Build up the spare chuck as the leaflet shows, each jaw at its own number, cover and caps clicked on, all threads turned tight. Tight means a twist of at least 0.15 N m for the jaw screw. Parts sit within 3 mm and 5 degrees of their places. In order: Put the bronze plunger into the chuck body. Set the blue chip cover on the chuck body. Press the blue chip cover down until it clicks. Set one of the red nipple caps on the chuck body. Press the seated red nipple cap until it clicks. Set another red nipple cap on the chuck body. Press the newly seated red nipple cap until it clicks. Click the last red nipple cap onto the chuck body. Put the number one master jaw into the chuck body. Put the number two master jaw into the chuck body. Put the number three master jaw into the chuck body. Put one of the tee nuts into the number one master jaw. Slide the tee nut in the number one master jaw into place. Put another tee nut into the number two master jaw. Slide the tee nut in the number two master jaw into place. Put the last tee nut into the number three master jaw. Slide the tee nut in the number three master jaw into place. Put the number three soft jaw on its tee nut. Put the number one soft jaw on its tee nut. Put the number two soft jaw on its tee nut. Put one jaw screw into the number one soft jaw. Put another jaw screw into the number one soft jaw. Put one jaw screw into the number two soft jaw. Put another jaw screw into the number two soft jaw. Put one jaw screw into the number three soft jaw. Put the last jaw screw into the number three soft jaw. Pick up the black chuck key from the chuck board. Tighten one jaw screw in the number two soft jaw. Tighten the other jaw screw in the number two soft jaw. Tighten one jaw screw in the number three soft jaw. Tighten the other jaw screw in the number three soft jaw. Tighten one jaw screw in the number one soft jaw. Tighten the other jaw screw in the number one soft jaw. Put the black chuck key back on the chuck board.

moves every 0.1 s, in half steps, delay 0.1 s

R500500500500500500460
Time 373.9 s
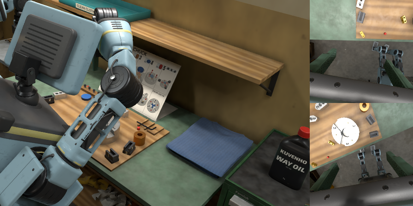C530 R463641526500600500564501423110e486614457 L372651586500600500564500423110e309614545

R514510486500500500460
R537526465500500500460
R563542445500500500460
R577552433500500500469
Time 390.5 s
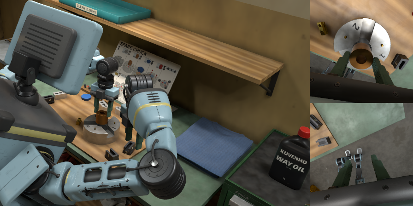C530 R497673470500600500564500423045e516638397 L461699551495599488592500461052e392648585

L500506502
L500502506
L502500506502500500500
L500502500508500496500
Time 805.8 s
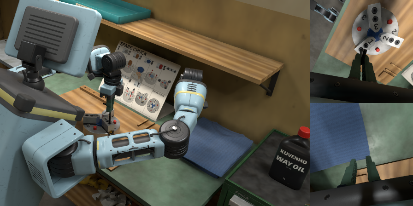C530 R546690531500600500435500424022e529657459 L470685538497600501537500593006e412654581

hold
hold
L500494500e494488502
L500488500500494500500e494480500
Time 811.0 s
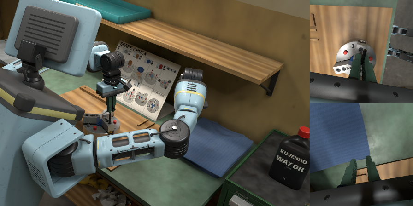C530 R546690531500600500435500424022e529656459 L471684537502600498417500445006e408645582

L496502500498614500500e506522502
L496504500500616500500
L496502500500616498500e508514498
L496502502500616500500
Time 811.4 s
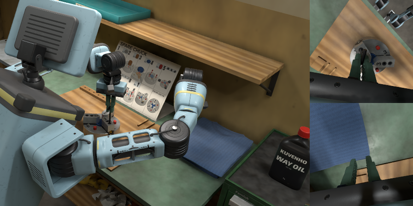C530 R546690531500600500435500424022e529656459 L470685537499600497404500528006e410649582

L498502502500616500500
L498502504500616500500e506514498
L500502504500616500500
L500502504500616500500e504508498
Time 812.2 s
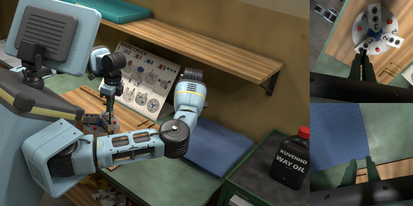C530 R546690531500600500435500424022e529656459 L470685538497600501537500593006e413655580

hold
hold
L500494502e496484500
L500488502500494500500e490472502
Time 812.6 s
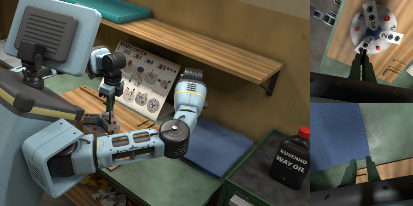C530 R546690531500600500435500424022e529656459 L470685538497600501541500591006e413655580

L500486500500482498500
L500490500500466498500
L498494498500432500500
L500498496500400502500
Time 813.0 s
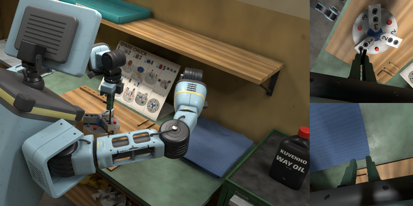C530 R546690531500600500435500424022e529656459 L470683538497600501522500597006e412651581

L500500496500386500500e492482502
L500500496500382500500
L500500496500380500500
L502502496500382500500e492486502
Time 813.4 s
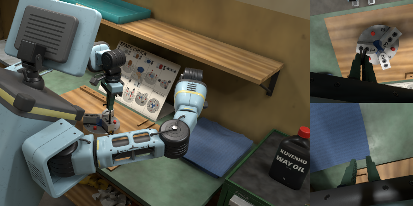C530 R546690531500600500435500424022e529656459 L470682537498600498441500580006e410648581

L504500498500382500500
L504498498500380500500e490476500
L502500498498382500500
L504500500500382500500
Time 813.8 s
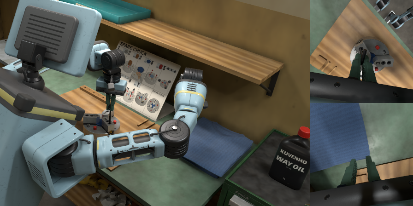C530 R546690531500600500435500424022e529656459 L470682537500600497400500504006e409645581

L504502502500380502500e492476496
L504500502500380502500
L502498502500380500500e490470494
L502500502500382500500
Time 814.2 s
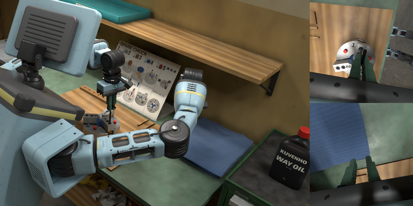C530 R547690531500600500435500424022e529656459 L471683537502600498434500425006e407640581

L502500502500382500500e490472492
L500500502500380500500
L500500504500380500500e490468488
L498500504500380500500
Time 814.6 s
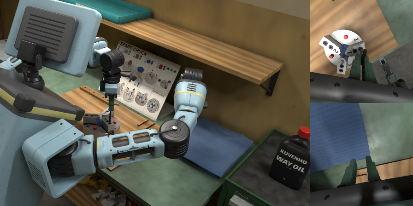C530 R547690531500600500435500424022e529656459 L471683538503600501518500402006e405634579

L498500504500382500500e492468484
L498500502500382500500
L498500502500382500500e494468480
L498500502500386500500
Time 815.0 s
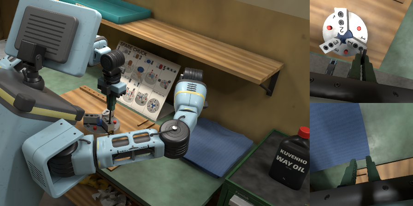C530 R546690531500600500435500424022e529656459 L471683538501600503588500452006e404627575

L498500500500406500500e500498498
L498504500500432500500e504514508
L498506502500462500500
L498508500
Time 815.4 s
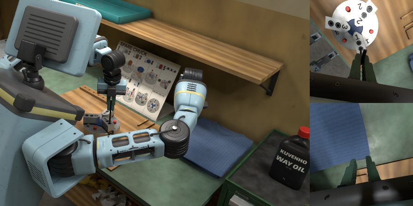C530 R546690532500600500435500424022e529656459 L471683538499600503599500513006e404625574

L500506500500506500500
L500504500500514500500
L500500500500510500500
hold
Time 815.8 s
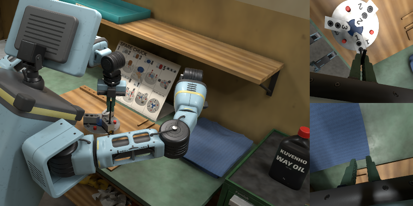C530 R546690531500600500435500424022e529656459 L471685538500600503600500509006e404626574

hold
L502500500500548500500
L504500498500596500500
L504500498498614500500e504530518
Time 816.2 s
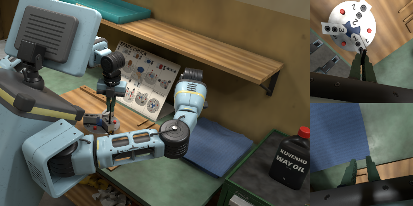C530 R546690531500600500435500424022e529656459 L471685538500600504599500485006e404627575

L502502498498614500500
L502502496498616498500
L502502496500616500500e506528512
L502502496500614500500
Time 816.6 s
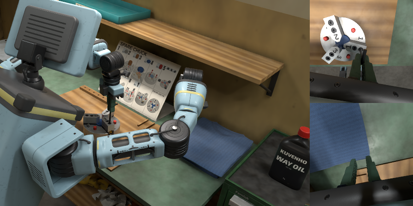C530 R546690531500600500435500424022e529656459 L471685538503600502552500415006e405634579

L500502496500610500500
L500502496498592500500e504522508
L500502498498570500500
L500502498500560500500
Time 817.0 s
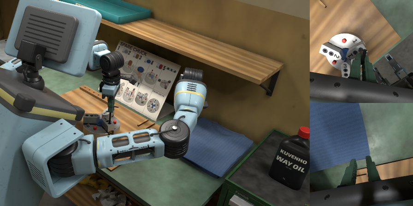C530 R546690532500600500435500424022e529656459 L471685537503600499481500402006e407640581

L500502498500558500500
L500502498500558500500e504512502
L500502498500558500500
L498502498500558500500
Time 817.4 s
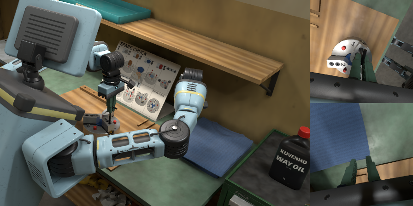C530 R546690531500600500435500424022e529656459 L471685537503600498441500419006e407643581

L498502498498558500500
L498502498498558500500e502508502
L498502498500556500500
L498502498500556500500
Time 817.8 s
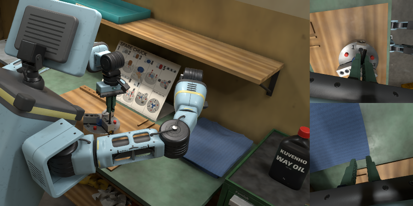C530 R546690532500600500435500424022e529656459 L471685537502600497412500452006e408645582

L498502498500558500500
L498502500498558500500
L498502500498558500500
L498502500500558500500e504504498
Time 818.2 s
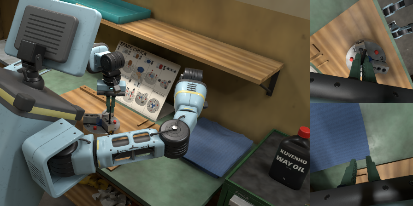C530 R546690531500600500435500424022e529656459 L470685537501600497400500493006e409648582

L498502500500558500500
L498502500500558500500
L498502500500558500500e498488498
L498502500500558500500
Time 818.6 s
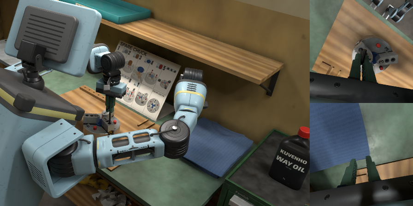C530 R546690531500600500435500424022e529656459 L470685537499600497407500537006e410649582

L498502502500558500500e502498498
L500502502500558502500
L500502502500556502500e502502498
L498502502500558500500e496484498
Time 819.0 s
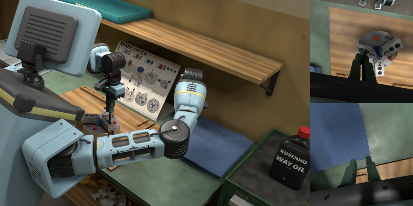C530 R546690531500600500435500424022e529656459 L470685537497600498431500573006e410648581

L498502502500558498500
L500502502500558500500e498496500
L500504502500556500500
L500504502500542500500
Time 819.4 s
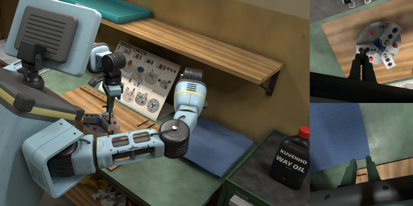C530 R546690531500600500435500424022e529656459 L470685538497600499468500595006e409646581

R500500500 L500500500500486500500
hold
hold
hold
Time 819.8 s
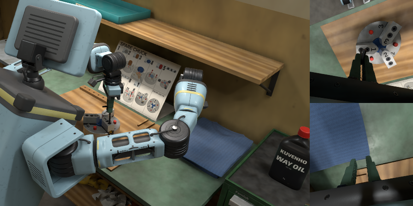C530 R546690531500600500435500424022e529656459 L470685538497600499466500594006e410647581

hold
R470496513506500508500 L500480500e498480494
R436492525514500516500 L500462504498498498500e490462494
R413488536520500524500 L498458520492490490500e466466517
R401486540525500528500 L495468540482478478500e441492549
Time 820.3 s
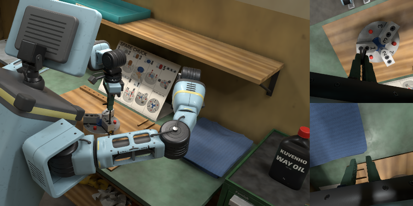C530 R540689534494600505435500424022e529657458 L470681538497600498466501594006e409643580

R395486544525500528500 L491488562467468469500e415538582
R393484546525500530500 L491504578457460463500e394570594
R393484546525500530500 L490510584451458463500e386584584
R393482544527500530500 L490508582449460467500
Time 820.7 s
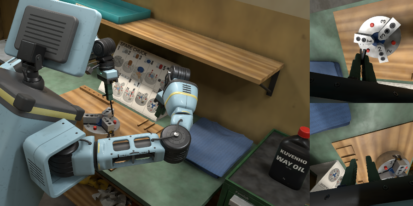C530 R518686543474594522435500424022e529661457 L468678550521595479449529581006e391649595

R393482542527500530500 L491506568458468475500
R395482542525500530500 L493504548468478483500
R397482540525500530500 L496502524482488490500
R401482540525500528500e496524516
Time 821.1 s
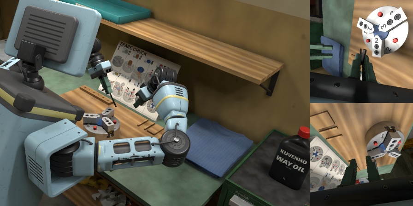C530 R494682552455581539435500424022e530666459 L466679565547578459442562553006e371664606

R423484531520500524500e496518514
R444490521514500516500
R472496511506500508500
hold
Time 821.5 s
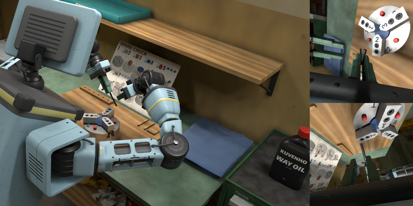C530 R477679559443566550434500424022e529671462 L466679566549577458442564550006e369665606

hold
hold
hold
R482518512502498502500
R466534523
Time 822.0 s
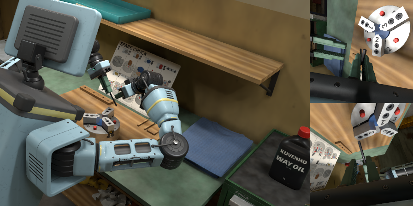C530 R476678559442565550435500424022e529671462 L466679566549577458442564550006e370665606

R464536527
R472528523
R484516512
hold
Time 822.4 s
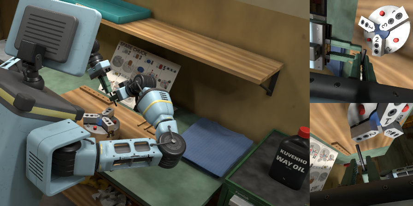C530 R469685564441564550435500424022e527674467 L466679566549577458442564550006e370665606

hold
R500500500500500500478
hold
hold
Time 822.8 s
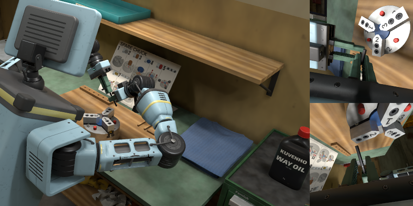C530 R469686564441564550435500424012e527675468 L466679566549577458442564550006e370665606

L500500500
hold
hold
L500500500502500500516
hold
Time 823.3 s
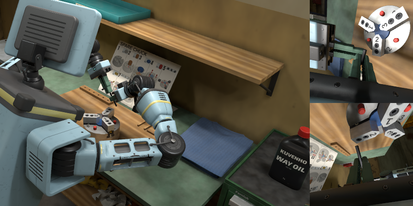C530 R468686564441564550436501423006e527675468 L466679566548577458442564550006e370665606

hold
hold
L492488506
L478466518
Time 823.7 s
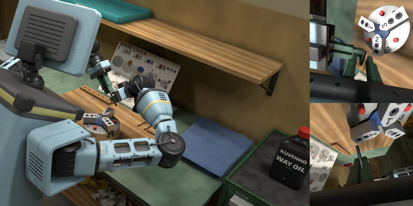C530 R469686565441564550435500424006e527675468 L466679566548577458442564550022e370665606

L465452531
L451450539502500504500
R506506502488510504500e500500502 L437472545510500512500e458472503
R516516504468528511500e500482504 L423510547518500522500e452476503
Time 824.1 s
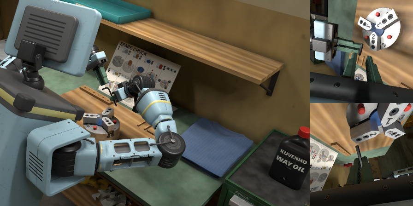C530 R469686564441564550435500424006e527675468 L459671572548578459441563551022e364662607

R526524506452544517500e498470510 L413538550523500528500e450486503
R534528507442558519500 L409548552527500530500e450492503
R538532509436568521500e496480510 L409548552527500532500e452494499
R538532509438574519500e492468520 L409546552527500532500e454496499
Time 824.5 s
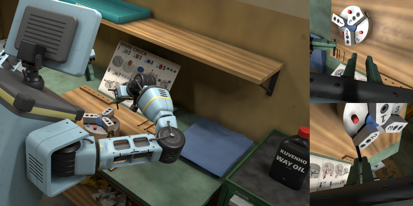C530 R474691566448573544418470452006e526670470 L440676583532591473431542559022e353658607

R538534507440576515500 L407546552527502532500e454498497
R540528507444578513500 L407544550527502530500
R538532507446582513500 L421538543522500526500
R540534507448584509500 L441528533516500520500
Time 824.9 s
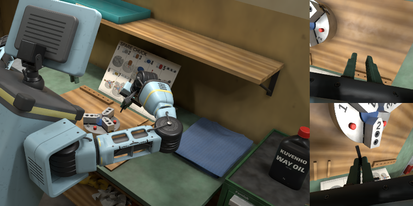C530 R482698568460585534415452520006e524663475 L420686594510599492425513565022e343658607

R540532507452586505500 L464516521510500514500
R538530507456586503500 L484508508
R538530507460588501500
R538530507464590497500
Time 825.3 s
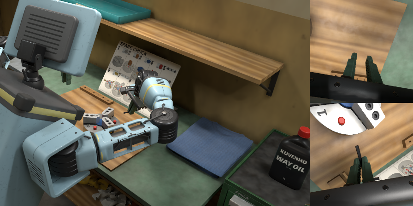C530 R491705569474594522451467581006e521658481 L411690599500600500424500565022e338659606

R540530507468592495500
R540530507470594493500e473482537 Le498500500
R538528507474590488500
R534524507478584486500
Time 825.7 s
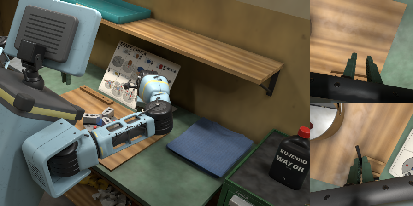C530 R499712571488599510515492599006e516655488 L411690598500600500424500565022e338659606

R528532505484568488500
R518546504492544492500
R510546500496522494500
R502532500
